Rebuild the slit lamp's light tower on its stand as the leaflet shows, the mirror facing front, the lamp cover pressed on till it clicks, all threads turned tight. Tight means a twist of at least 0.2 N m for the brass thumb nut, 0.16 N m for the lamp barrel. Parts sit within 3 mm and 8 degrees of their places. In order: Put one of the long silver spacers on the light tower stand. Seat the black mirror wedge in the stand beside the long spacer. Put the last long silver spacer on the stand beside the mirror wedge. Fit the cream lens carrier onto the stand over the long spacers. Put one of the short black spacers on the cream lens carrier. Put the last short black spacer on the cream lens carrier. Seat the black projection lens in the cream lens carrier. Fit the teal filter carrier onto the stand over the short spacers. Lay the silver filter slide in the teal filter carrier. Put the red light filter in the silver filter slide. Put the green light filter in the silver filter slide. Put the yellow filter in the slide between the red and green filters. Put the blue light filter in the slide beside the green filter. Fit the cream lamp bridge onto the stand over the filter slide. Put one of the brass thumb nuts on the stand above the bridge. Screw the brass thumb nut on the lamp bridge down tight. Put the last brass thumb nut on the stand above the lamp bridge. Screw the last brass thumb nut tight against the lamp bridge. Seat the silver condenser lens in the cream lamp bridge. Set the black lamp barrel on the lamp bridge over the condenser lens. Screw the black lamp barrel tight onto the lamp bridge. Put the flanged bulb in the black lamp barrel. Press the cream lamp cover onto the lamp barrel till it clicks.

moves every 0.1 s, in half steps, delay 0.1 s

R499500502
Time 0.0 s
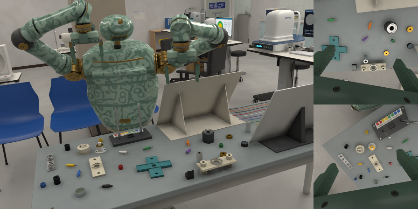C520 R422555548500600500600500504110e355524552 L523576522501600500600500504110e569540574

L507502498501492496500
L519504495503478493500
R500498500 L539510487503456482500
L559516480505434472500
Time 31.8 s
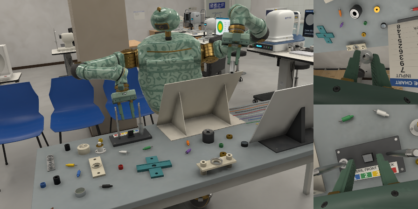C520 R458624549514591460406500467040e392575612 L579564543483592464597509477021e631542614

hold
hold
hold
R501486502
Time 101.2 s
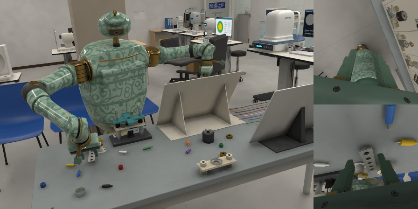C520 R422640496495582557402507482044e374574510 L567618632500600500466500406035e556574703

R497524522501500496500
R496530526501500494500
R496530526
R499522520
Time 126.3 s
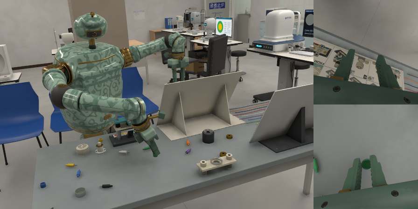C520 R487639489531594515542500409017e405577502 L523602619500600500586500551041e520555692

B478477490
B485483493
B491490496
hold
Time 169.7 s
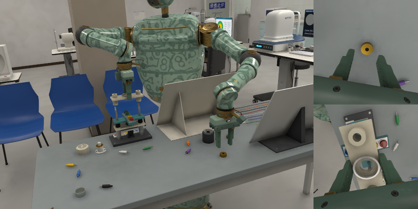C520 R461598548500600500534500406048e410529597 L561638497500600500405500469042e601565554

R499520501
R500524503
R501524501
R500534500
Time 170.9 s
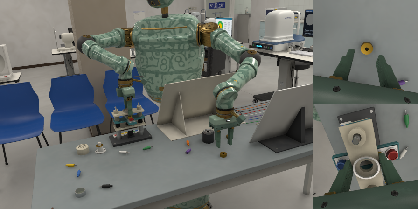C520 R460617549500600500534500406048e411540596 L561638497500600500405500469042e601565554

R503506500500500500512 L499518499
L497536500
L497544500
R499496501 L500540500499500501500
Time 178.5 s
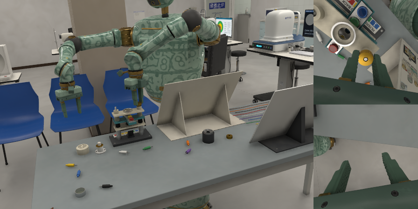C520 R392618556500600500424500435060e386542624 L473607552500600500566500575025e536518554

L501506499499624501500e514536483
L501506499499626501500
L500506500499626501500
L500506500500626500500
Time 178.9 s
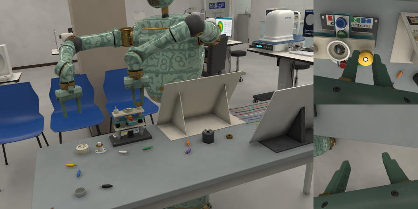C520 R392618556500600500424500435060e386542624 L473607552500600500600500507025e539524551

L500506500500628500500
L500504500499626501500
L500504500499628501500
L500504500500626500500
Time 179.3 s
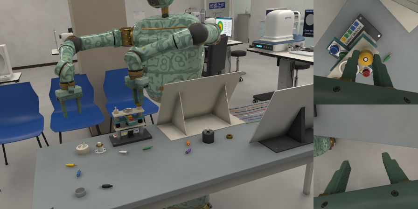C520 R392618556500600500424500435060e386542624 L473608552500600499568499427025e542533548

L500504500500626500500
L500504500499626501500
L500504500500628503500
L499504501501626501500
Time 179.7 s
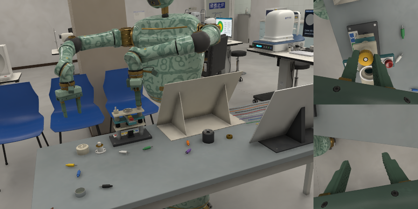C520 R392618556500600500424500435060e386542624 L473608552500600499485499401025e544541547

L499504501500626500500
L499504501499628501500
L499504501499628501500
L499504501499628501500
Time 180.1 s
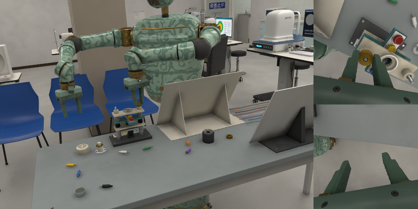C520 R392618556500600500424500435060e386542624 L473608552500600500413500450025e545548547

L499504501500626503500
L499504501500626503500
L500504500500628503500
L500504500500628503500
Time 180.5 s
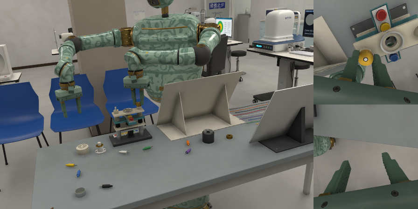C520 R392618556500600500424500435060e386542624 L473608552500600500407500537025e545555548

L500504500499626501500
L500504500499626501500
L500504500499628501500
L500504500500618500500
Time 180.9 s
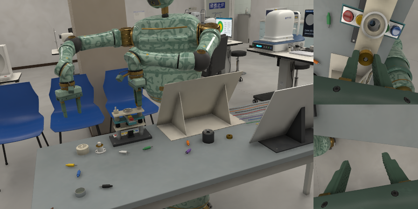C520 R392618556500600500424500435060e386542624 L473608552500600500471500596025e545561550

L500504500500576500500
hold
L501504499500508500500
hold
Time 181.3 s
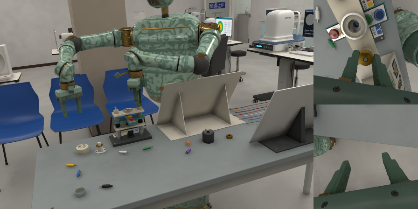C520 R392618556500600500424500435060e386542624 L473608552500600500526500596025e544565551

hold
L501504499500500500510
hold
hold
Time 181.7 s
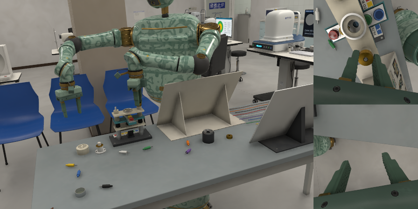C520 R392618556500600500424500435060e386542624 L473608552501600500528500596030e544565551

hold
L501498501500492500500
L501498501500450500500e503494497
L500498500500404500500
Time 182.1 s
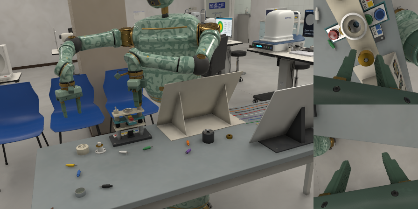C520 R392618556500600500424500435060e386542624 L473609552501600500526500597035e544565551

L500498500500380500500
L501498501500376500500
L500498503500374500500
L500498503500374500500
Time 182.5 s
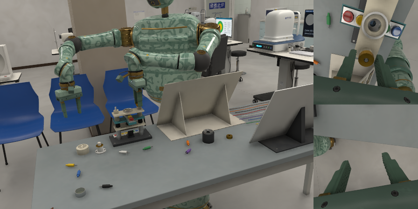C520 R392618556500600500424500435060e386542624 L473608551500600500451500587035e545560549

L500498500500374500500
L500498500503376500500
L500498500503376500500e501474496
L501498501501376499500
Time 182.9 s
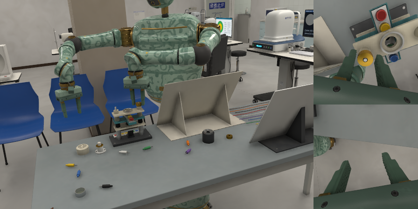C520 R392618556500600500424500435060e386542624 L473608552500600500401500516035e545553548

L501498501500376500500
L501498501500376500500
L501500501501374499500
L501500501501374499500
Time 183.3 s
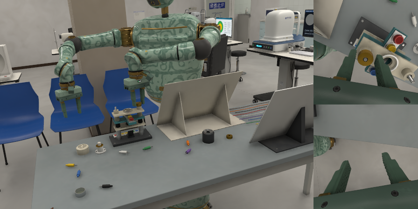C520 R392618556500600500424500435060e386542624 L473608552499600500426499432035e545546547

L500498500501376499500
L500498500501376499500
L501498501500376500500
L501498501500376500500
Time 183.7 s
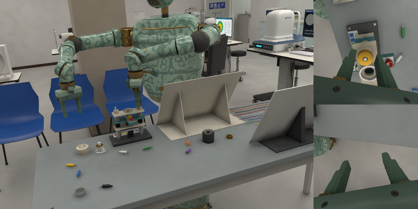C520 R392618556500600500424500435060e386542624 L473608551500600500507500400035e544539548

L501498501501376499500
L501498501501374499500
L500498503500376500500
L500498500500384500465
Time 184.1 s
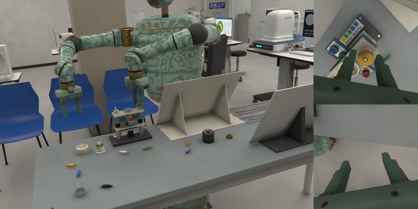C520 R392618556500600500424500435060e386542624 L473608551501600500582499443035e542531549

L500498500500426500500
L500498500500470500500
hold
L500498500500508500500
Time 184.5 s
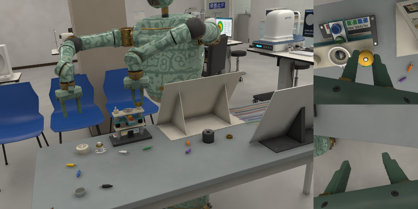C520 R392618556500600500424500435060e386542624 L473608552500600500600500496025e540526551

L500498500500552500500
L500498500500596500500
L500498500499620501500
L500498500500624503500
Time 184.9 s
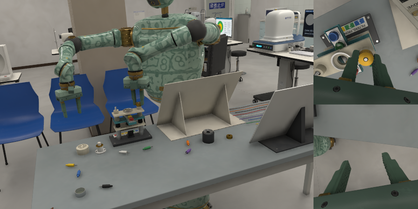C520 R392618556500600500424500435060e386542624 L473608552501600500593499462025e541529549

L500498500501624501500
L500498500500624500500
L500498500499626501500
L500498500500626503500
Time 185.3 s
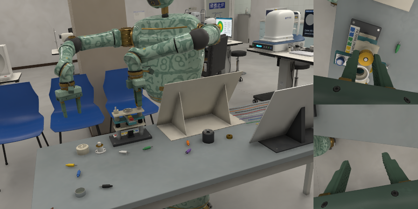C520 R392618556500600500424500435060e386542624 L473608552501600500529500404025e543538548

L500498500500624503500
L500498500499624501500
L500498500499626501500
L500498500499626501500
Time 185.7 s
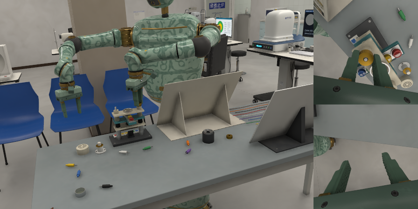C520 R392618556500600500424500435060e386542624 L473608552500600500443500418025e545545547

L500498500499626501500
L500498500499624501500
L500498500499624501500
L500498500500626503500
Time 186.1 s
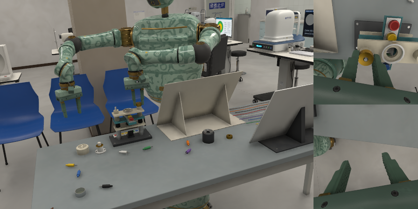C520 R392618556500600500424500435060e386542624 L473608552500600500400501494025e545552548

L500498500500626503500
L500498500500624503500
L500498500500624503500
L499498499500626503500
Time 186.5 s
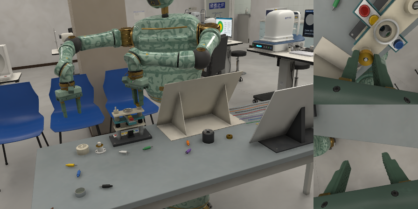C520 R392618556500600500424500435060e386542624 L473608552501600500433500574025e545559549

L499498499500626503500
L500498500500616503500
L500498500500574503500
L500498500500530503500
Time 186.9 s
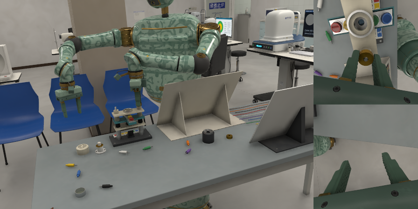C520 R392618556500600500424500435060e386542624 L473608552501600500515500599025e544565551

hold
L500498500500500500500
hold
L500498500500498500510
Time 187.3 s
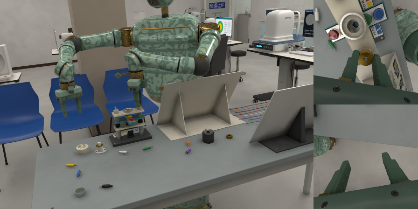C520 R392618556500600500424500435060e386542624 L473608552500600500528500596025e544566552

hold
hold
hold
L500498503500492500500
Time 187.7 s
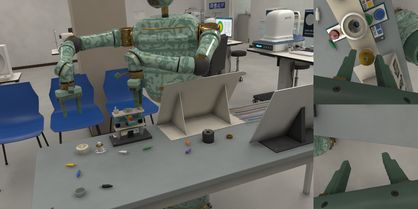C520 R392618555500600500424500435060e386542624 L473608551500600500527500596035e544566552

L500498503500450500500
L500500500500404500500
L500500500500380500500e504474490
L501498501501376499500
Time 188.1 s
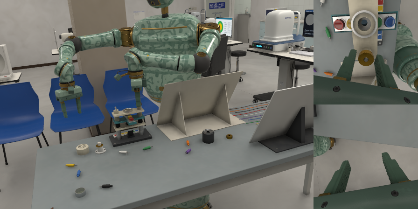C520 R392618556500600500424500435060e386542624 L473608551500600500483500598035e545563550

L501498501501374499500
L500498500500374500500
L501500501500376500500
L501498501501376499500
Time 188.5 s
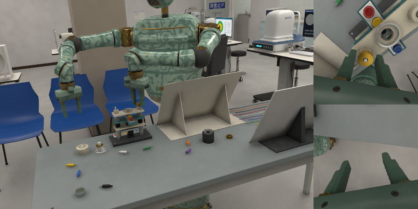C520 R392618556500600500424500435060e386543624 L473608551500600500412500548035e545556549

L501498501501374499500
L500498500500376500500e500474497
L501498501500376500500
L501498501500374500500
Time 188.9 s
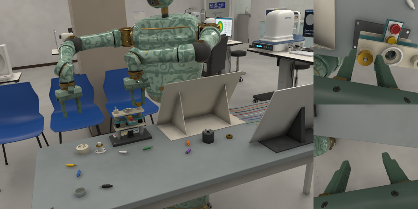C520 R392618556500600500424500435060e386542624 L473608551500600500408500461035e545550548

L501500501501374499500
L499500501501376499500
L499498501500376500500
L501498501500374500500
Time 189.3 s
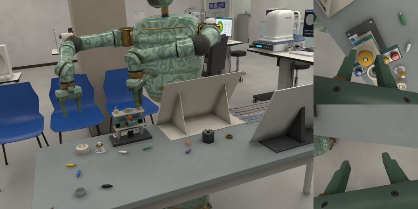C520 R392618556500600500424500435060e386542624 L473608552500600500474500404035e544543547

L501498501500376500500
L501498501503376500500
L500498500501376501500
L501500501500376500500
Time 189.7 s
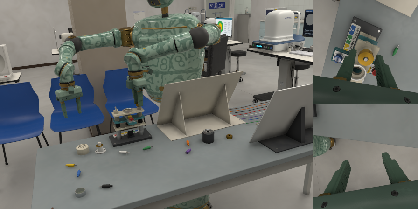C520 R392618556500600500424500435060e386542624 L473608552500600500559500420035e543535548

L501498501501376499500
L501498501501384499465
L500498500500424500500
hold
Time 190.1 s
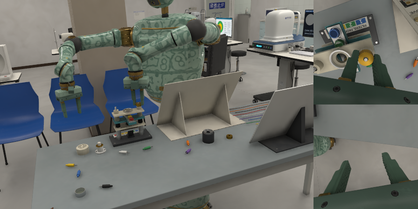C520 R392618556500600500424500435060e386542624 L473608552501600500600499491025e540528550

hold
L500500500500508500500
L500500500500550500500
L500500500500596500500
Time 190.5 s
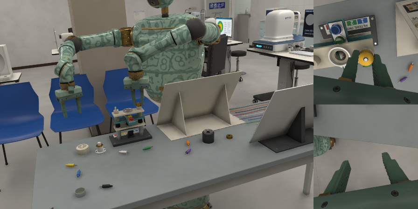C520 R392618556500600500424500435060e386542624 L473608552500600500600499491025e540527550

L500500500499622501500
L500500500500624503500
L500500500500624500500
L500498500500624500500
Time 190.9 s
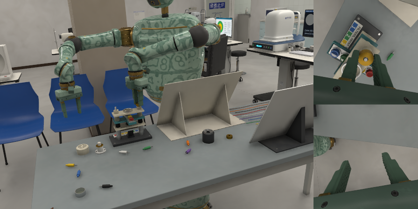C520 R392618556500600500424500435060e386542624 L473608552500600500559500419025e543534548

L500498500500626503500
L500498500500626503500
L500498500499624501500
L500498500499624501500
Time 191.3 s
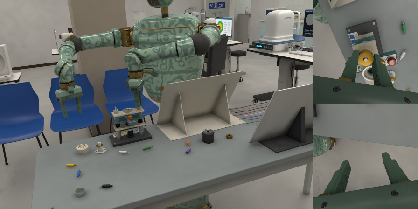C520 R392618556500600500424500435060e386542624 L473608552500600500473500404025e544542547

L500498500499626501500
L500498500499626501500
L500498500499626501500
L500498500499624501500
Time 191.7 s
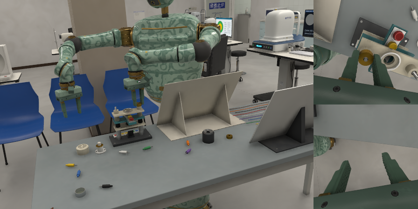C520 R392618556500600500424500435060e386542624 L473608552500600500408500461025e545549548

L500498500499624501500
L500498500499626501500
L500498500500624503500
L500498500500624503500
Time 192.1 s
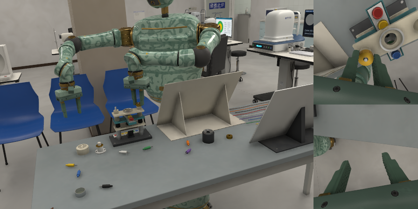C520 R392618556500600500424500435060e386542624 L473609552501600500412501548025e545556549

L500498500500626503500
L500498500500626503500
L500498500500626503500
L500498500500616503500
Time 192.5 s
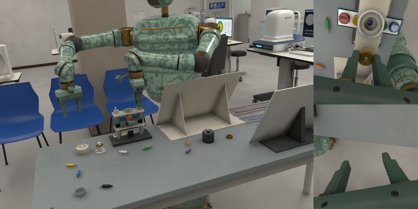C520 R392618556500600500424500435060e386542624 L473609552501600500483500599025e545562550

L500498500499574501500
L500498500500530500500
hold
hold
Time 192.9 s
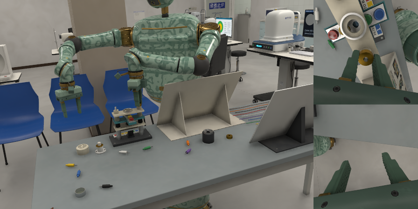C520 R392618556500600500424500435060e386542624 L473609552500600500528500596025e544566552

L500498500500498500510
hold
hold
hold
L501500501500492500500
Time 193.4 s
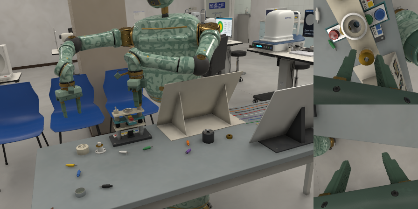C520 R392618555500600500424500435060e386542624 L473608551500600500527500596035e544566552

L501500501500450500500
L500500500500404500500
L500498500500380500500e504474490
L501498501500376500500
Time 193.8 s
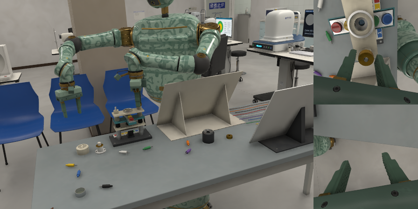C520 R392618556500600500424500435060e386542624 L473609551500600500493500600035e545563551

L500498503500374500500
L500498503503376500500
L501500501503376500500
L501500501501374499500
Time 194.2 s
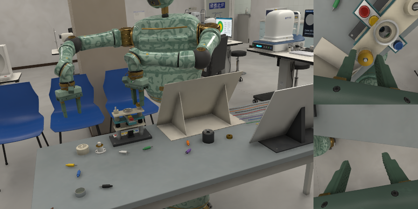C520 R392618556500600500424500435060e386542624 L473608552500600500418500557035e545557549

L500498500500374500500
L500498500500376500500
L501498501501376499500
L501498501501376499500
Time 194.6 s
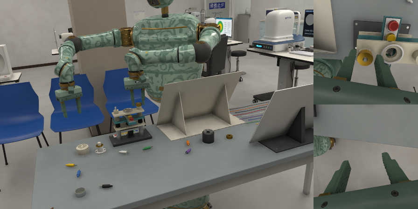C520 R392618556500600500424500435060e386542624 L473609551499600500404499471035e545550547

L501498501501376499500
L501500501501374499500
L501500501501374499500
L500498500500376500500
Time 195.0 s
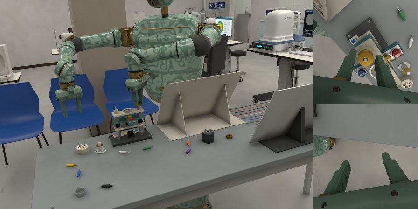C520 R392618556500600500424500435060e386542624 L473609552500600500463500407035e544542547

L499498501500376500500
L500498503500376500500
L501498501501374499500
L501498501501376499500
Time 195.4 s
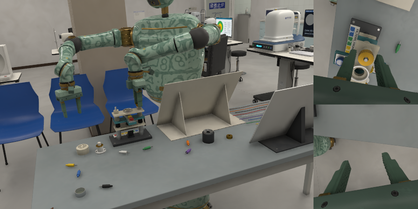C520 R392618556500600500424500435060e386542624 L473609552500600499550499413035e543535548

L500498500500376500500
L500498500500384500465
L501498501500424500500
hold
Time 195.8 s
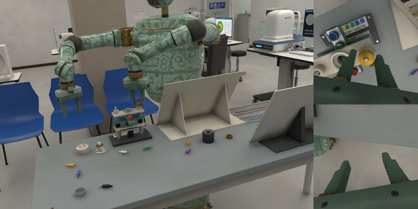C520 R392618556500600500424500435060e386542624 L473608552500600500599500483033e540527550

hold
L501500501501508501500
L501500501501550501500
L501500501500596500500
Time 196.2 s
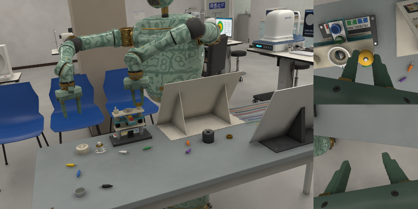C520 R392618555500600500424500435060e386542624 L473608551500600500600500494026e540526550

L501500501499622501500
L501500501499626501500
L501500501500626500500
L501498501500626500500
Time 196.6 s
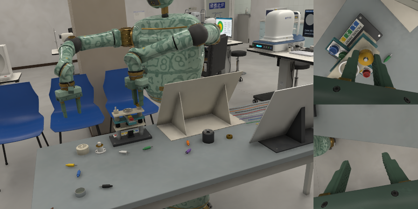C520 R392618556500600500424500435060e386542624 L473609551500600499568499426026e542533548

L501498501501624501500
L501498501501624501500
L500498500499624501500
L500498500499626501500
